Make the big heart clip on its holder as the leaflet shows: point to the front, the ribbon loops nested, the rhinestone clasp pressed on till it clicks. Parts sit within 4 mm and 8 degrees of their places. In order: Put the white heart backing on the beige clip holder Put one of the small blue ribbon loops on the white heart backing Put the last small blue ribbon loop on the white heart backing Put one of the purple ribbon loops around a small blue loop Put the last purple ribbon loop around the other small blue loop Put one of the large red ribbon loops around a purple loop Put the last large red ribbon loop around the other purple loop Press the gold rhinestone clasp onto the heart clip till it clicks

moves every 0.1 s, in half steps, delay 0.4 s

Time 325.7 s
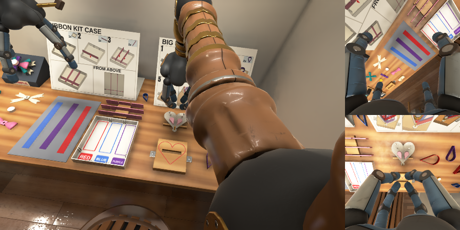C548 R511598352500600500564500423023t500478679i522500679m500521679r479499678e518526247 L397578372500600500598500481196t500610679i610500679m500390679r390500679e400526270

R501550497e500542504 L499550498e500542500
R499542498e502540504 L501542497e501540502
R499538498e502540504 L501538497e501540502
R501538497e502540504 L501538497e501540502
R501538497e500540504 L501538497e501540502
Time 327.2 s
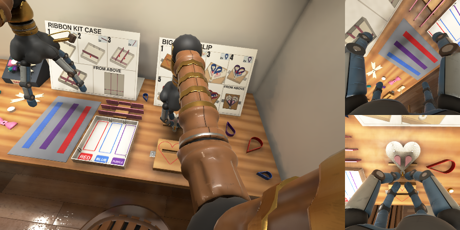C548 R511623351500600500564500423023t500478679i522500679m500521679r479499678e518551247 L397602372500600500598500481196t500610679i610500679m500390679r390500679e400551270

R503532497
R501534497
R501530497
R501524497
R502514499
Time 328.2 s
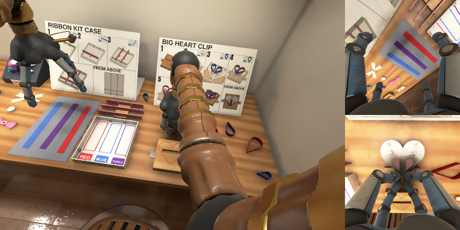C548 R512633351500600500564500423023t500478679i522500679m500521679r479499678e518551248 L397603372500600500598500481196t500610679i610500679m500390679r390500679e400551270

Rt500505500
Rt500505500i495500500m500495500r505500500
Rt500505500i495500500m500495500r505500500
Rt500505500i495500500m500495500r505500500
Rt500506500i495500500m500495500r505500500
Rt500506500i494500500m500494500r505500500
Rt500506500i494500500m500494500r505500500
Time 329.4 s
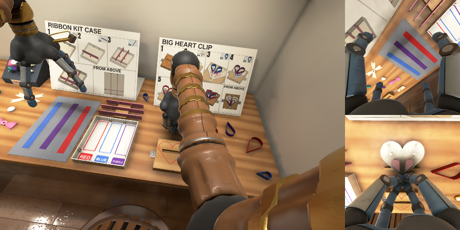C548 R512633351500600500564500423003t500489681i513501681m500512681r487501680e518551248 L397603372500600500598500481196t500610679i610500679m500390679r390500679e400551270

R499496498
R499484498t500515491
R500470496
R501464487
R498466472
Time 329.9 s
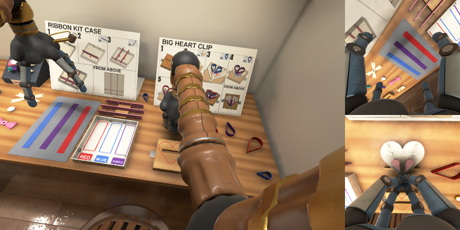C548 R512633351500600500564500423000t500492679i509501679m500510679r491500678e518551248 L397603372500600500598500481196t500610679i610500679m500390679r390500679e400551270

R494478448t500516490i480500487m499477485r520500487
R491492427t500518488i477500484m499474482r523500484
R491500416t500520487i474500482m499471480r526500482
R491500416t500520486i473500481m499470479r527500481
R492500418t500518488i477500484m499473482r524500484
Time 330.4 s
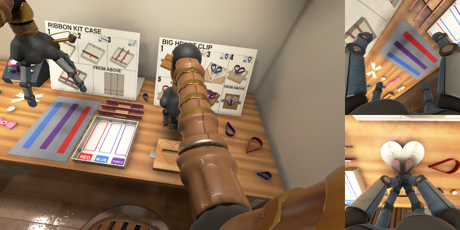C548 R511626349500600500564500423000t500492679i509501679m500510679r491500678e517551244 L397603372500600500598500481196t500610679i610500679m500390679r390500679e400551270

R492500418t500516489i479500486m499476484r521500486 L500500500
R492500418t500514491i482500488m499478486r519500488
R491502421
R494508442
R497514464
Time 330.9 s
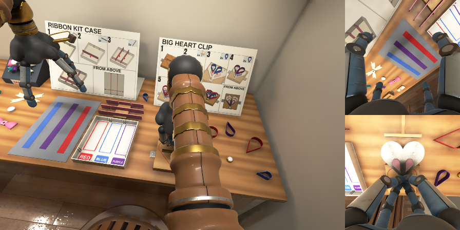C548 R509625327500600500564501423000t500492679i509501678m500510679r491501678e512548223 L397602372500600500598500481196t500610679i610500679m500390679r390500679e400551270

hold
R500504496
hold
hold
R497506499501502497500
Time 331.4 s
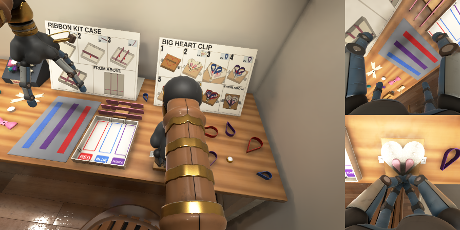C548 R507626310500600500564500423000t500492679i509501678m500510679r491501678e509543207 L397603372500600500598500481196t500610679i610500679m500390679r390500679e400551270

R496512502500504496500
R496510502500502496500
hold
hold
hold
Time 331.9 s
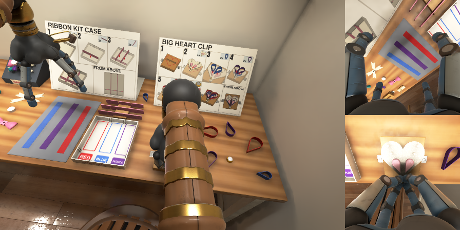C548 R507628310501600500563500423000t500492679i509501678m500510679r491501678e509543207 L397603372500600500598500481196t500610679i610500679m500390679r390500679e400551270

R502500499
R502502499501502502500 L501498497
R502506499
R502508499
R502508499
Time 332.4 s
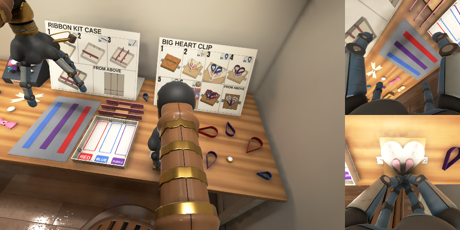C548 R506629311503600500563498422000t500492679i509501678m500510679r491501678e509543207 L397603372500600500598500481196t500610679i610500679m500390679r390500679e400551270

R499508498
hold
hold
R501502497t500512493i485500492m499482489r515500491
Rt500504497i495500497m500494496r505500497
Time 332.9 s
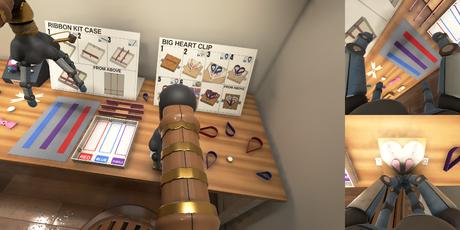C548 R507631311502600500562499422000t500492679i509501678m500510679r491501678e509543208 L397603372500600500598500481196t500610679i610500679m500390679r390500679e400551270

Rt500499500i501500500m500501500r499500500
Rt500499500m500501500r499500500
Rt500498500i502500500m500502500r498500500
Rt500498500i502500500m500502500r498500500
Rt500493500i506500500m500505500r494500500
Rt500488500i512500500m500511500r488500500
Rt500478501i516499500m500515499r484500500
Rt500478500i515499501m500514500r485499501
Rt500482499
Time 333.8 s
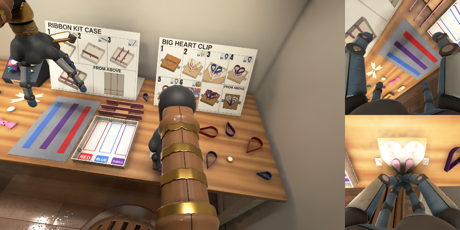C548 R506632311502600500562499422005t500489679i512501679m500513679r488501678e509543208 L397603372500600500598500481196t500610679i610500679m500390679r390500679e400551270

Rt500489498i505500500
R500496500t500499500
R502476499t500506501
R507458497t500508501
R540458495
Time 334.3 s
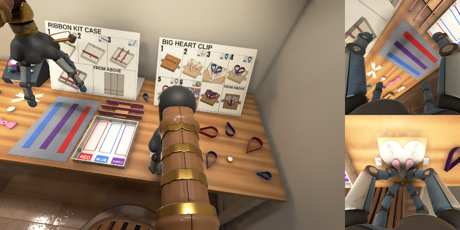C548 R506632311502600500562499422047t500463678i529500679m500529679r470500679e509543208 L397603372500600500598500481196t500610679i610500679m500390679r390500679e400551270

R576468494t500503500
R602482494
R617494492
R619500493e511506515
R619500493500502500500e514510522
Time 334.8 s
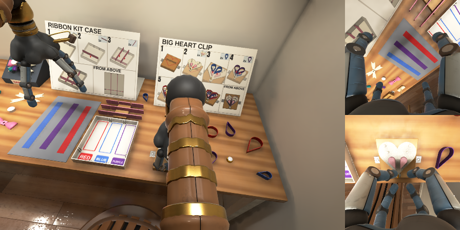C548 R512624310502600501562499422042t500469678i530500679m500530679r469500679e509543207 L397603372500600500598500481196t500610679i610500679m500390679r390500679e400551270

R619498493500502500500e513512529
R619498491e514512535
R617500492
R618500493500500500500
R618500493
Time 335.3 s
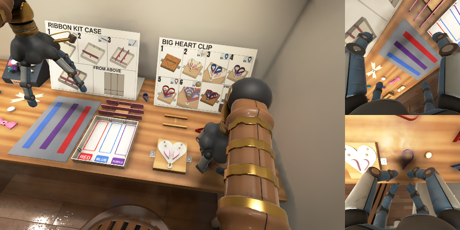C548 R544623309501600501562500421041t500469679i530500679m500530679r469500679e510544209 L397603372500600500598500481196t500610679i610500679m500390679r390500679e400551270

R618498493499502498500
R615500492499502498500
R606506492
R567522494
R527534497499500498500
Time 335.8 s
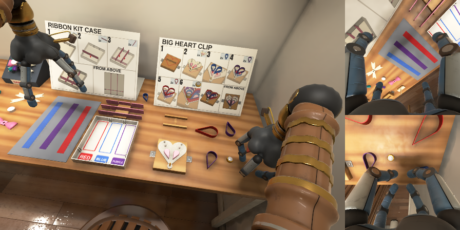C548 R576623307500600500562501421041t500469679i530500679m500530679r469500679e514548221 L397603372500600500598500481196t500610679i610500679m500390679r390500679e400551270

R505526498
hold
hold
hold
hold
